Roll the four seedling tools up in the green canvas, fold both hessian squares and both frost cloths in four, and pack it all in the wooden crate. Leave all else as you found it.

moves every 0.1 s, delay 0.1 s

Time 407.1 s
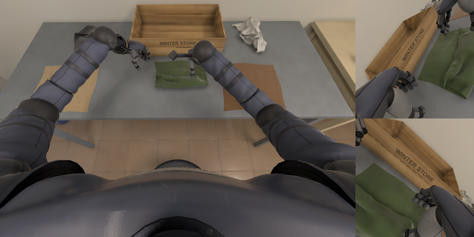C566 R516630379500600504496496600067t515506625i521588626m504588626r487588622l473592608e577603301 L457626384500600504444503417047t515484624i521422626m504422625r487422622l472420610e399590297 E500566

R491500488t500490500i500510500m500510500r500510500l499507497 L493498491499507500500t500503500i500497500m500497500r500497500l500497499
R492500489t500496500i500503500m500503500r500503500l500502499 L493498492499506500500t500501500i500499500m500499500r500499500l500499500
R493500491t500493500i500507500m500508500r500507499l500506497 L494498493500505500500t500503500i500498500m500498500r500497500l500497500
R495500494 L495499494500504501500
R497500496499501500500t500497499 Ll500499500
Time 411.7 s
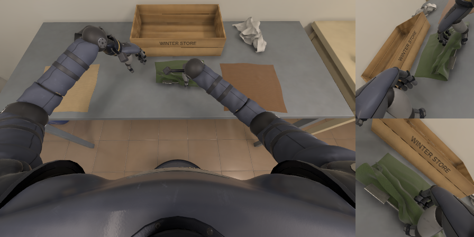C566 R512644373500600501497499600041t517517625i521574625m503573625r487573622l472569609e575608297 L453625379500600504436502424054t514488624i521419626m504419625r487418622l472416609e394588294 E500566

hold
Rr500498500
hold
Rt500520496
Rm501494499
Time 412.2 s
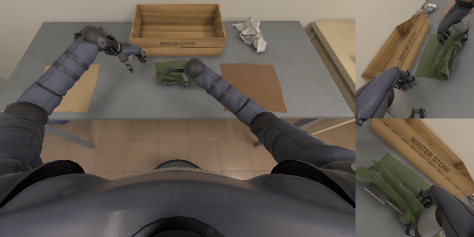C566 R512644373500600501497499600041t517517625i521574625m503573625r488574622l472569609e575608297 L453625379500600504436502424054t514488624i521419626m504419625r487418622l472416609e394588294 E500566

hold
hold
hold
hold
Rt500516497i500492499m500497499r500499500l500502501
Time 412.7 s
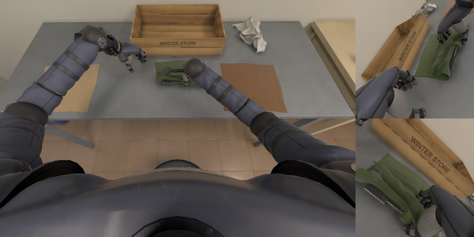C566 R512644373500600501497499600041t517518625i521574625m504573625r488574622l472569609e575608297 L453625379500600504436502424054t514488624i521419626m504419625r487418622l472416609e394588294 E500566

Rt499504499i500502500m500505500r500507500l500509501
Rt498491500i500512500m500513500r500514500l500516500
Rt499486500i500514500m500514500r500514500l501516499
Rt499486500i500511500
Rt500493500
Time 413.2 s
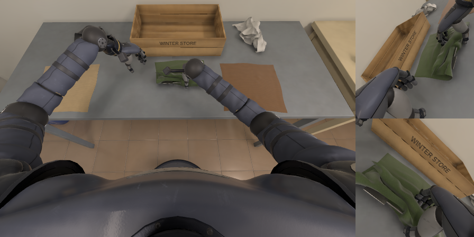C566 R512644373500600501497499600064t515508625i521587626m504587626r487588622l472588610e575608297 L453625379500600504436502424054t514488624i521419626m504419625r487418622l472416609e394588294 E500566

Rt500498500i500501500l500503499
hold
Rt500501500
hold
hold
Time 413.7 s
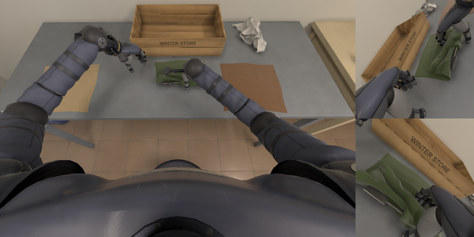C566 R512644373500600501497499600070t515504625i521590626m504589626r487590622l473591608e575608297 L453625379500600504436502424054t514488624i521419626m504419625r487418622l472416609e394588294 E500566

hold
hold
R500495499500499500500t500501500i500499500m500499500r500499500l500499500
R501490499500498500500t500503500r500495500l500495501
R503485499501497500500t500502500i500498500m500498500r500498500l500499500
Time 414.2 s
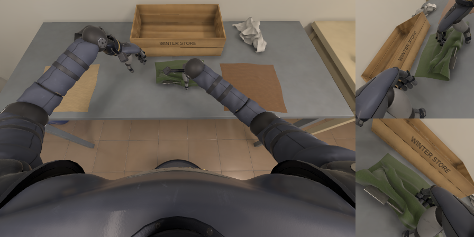C566 R512643373500600501496499600070t515504625i521590626m504589626r487590622l473591609e575608297 L453625379500600504436502424054t514488624i521419626m504419625r487418622l472416609e394588294 E500566

R504481498501497500500t500503500i500499500r500496500l500497500
R504480498501497500500t500508500i500496500m500497500l500497500
R503480499501496500500t500499500i500501500m500499500l500498500
R503482499500496500500t500504500i500498500m500497500r500497500l500498500
R503484499500497500500t500499500i500498500m500498500r500501500l500501500
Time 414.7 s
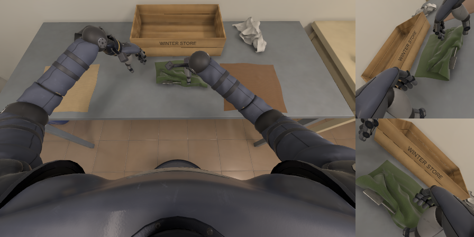C566 R513634372500600503490497599061t515510625i521587626m504586626r488584622l473585609e578605298 L453625379500600504436502424054t514488624i521419626m504419625r487418622l472416609e394588294 E500566

R502488499t500504500i500499500
R502491500501499500500t500511499i500496500m500497499l500502500
R501495500t500499500i500499500m500500499
Rt500495500m500501500
hold
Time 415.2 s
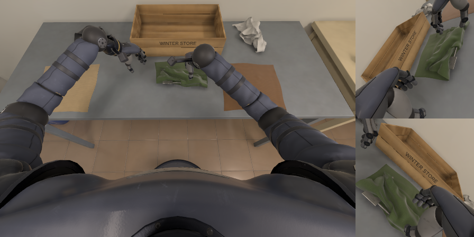C566 R514628372500600504487496599052t515516624i521584626m504583625r487585622l473587609e580604300 L453625379500600504436502424054t514488624i521419626m504419625r487418622l472416609e394588294 E500566

hold
hold
hold
hold
hold
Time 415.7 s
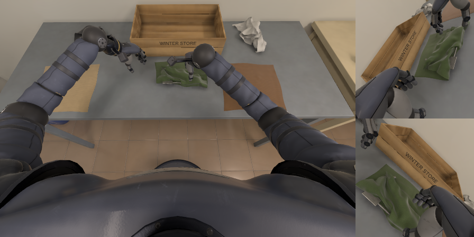C566 R514628372500600504487496599060t515510625i521584626m504585625r487585622l473587609e580604300 L453625379500600504436502424054t514488624i521419626m504419625r487418622l472416609e394588294 E500566

hold
hold
hold
hold
hold
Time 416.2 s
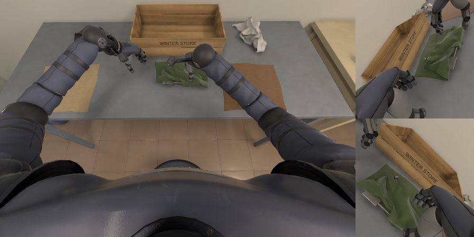C566 R514628372500600504487496599060t515510625i521584626m504585625r487585622l473587609e580604300 L453625379500600504436502424054t514488624i521419626m504419625r487418622l472416609e394588294 E500566

hold
hold
hold
hold
hold
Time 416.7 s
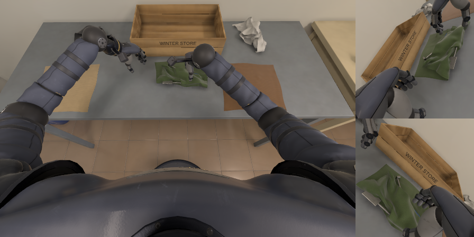C566 R514628372500600504487496599060t515510625i521584626m504585625r487585622l473587609e580604300 L453625379500600504436502424054t514488624i521419626m504419625r487418622l472416609e394588294 E500566

hold
R505500500499500500500t500501500i500499500m500499500r500499500l500499500e506497501 L505500502500497500500t501498500i500501500m500501500r500502500l500501500
R511500500t500504500r500498500l500498500 L510501505499492499500t501495500i500502500r500504500l500503500
R517500501499500500500t500502500i500498500m500498500l500498500 L516502508499488499500t500497500i500503500m500503500l500503500
R520500501t500504500r500497500l500497500 L520504511499485500500t500496500m500502500r500504500l500504500
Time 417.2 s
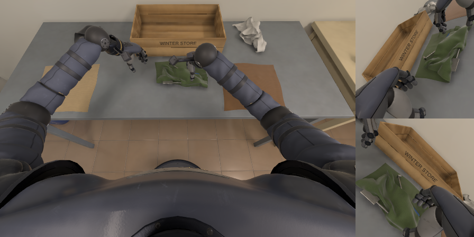C566 R518627372500600503487497599057t515512625i521584626m504584625r488584622l473585609e584602299 L456625381500600503442502418050t515485625i521420626m504420625r487421622l472418609e398590296 E500566

R522500502499500500500t500501500i500498500m500497500 L521505512499484500500i500503500m500503500
R521500502498500500500t500503500m500499500r500496500l500497500 L521506512499484500500t500497500m500501500r500504500l500504500
R521499502t500509499i500495499m500497499 L521507512499485500500t500492499i500505499m500503499
R520500502t500504500i500495500m500495500r500496500l500496500 L520509512499486500500t500499500i500502500m500502500r500504500l500504500
R517500502i500496500 L520510512500487500500t500497500i500503500m500502500
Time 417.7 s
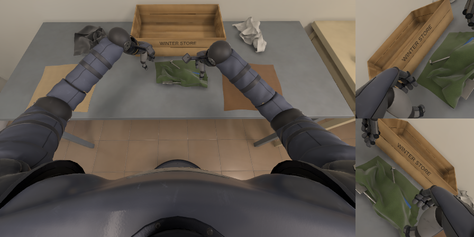C566 R529627373500600501487499599046t515518624i521579625m504580625r488579622l473581609e592601296 L468629387500600500469500405039t515479624i521425625m504424625r487426622l472424609e411593303 E500566

R515500503499500500500t500502500m500500501r500495500l500495500 L519511512500488500500m500503500r500503500l500503500
R512502505t500509499i500496500m500499500l500497500 L517513512500490500500t500499500i500501500m500501500
R510503506t500504500i500495500m500495500r500496500l500496500 L515515511501492501500t500494499i500503500m500502500
R508503506 L510515508501495501500t500499500i500501500m501500500
R506503505t500499500i500497500m500495500r500498500l500498500 L505514504500498500500t500494499i500503500m500502500e507501501
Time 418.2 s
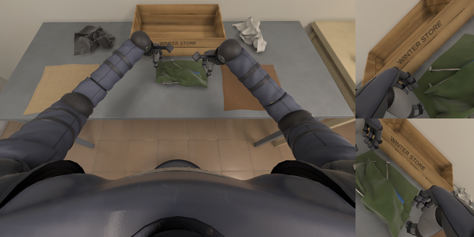C566 R536628376500600500487500599035t515523624i521573625m504574625r488573622l472575609e595600295 L477636394500600500488500401033t515475624i521428625m504427625r487429622l472427609e424596307 E500566

R504502503t500504500i500498500m500500499l500499500 L501513501500499500500t500502500i500501500m500503500e502501499
R502502502t500501500m500498500r500499500l500499500 L499511500t500497500i500502500m500501500
R501502502t500504500i500497500m500498500 L500509499t500503501i500499500m500501500
R501502501t500498500i501500500m500498500 L500506500i500499500
Ri500501500 L500503500
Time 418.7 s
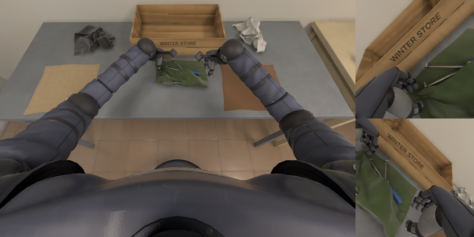C566 R538630377500600500487500599030t515525624i521570625m504571625r488571622l472573609e595600295 L478642395500600500489500401030t515474624i521430625m504429625r487429622l472427609e425596306 E500566

hold
Lt500501500
hold
hold
hold
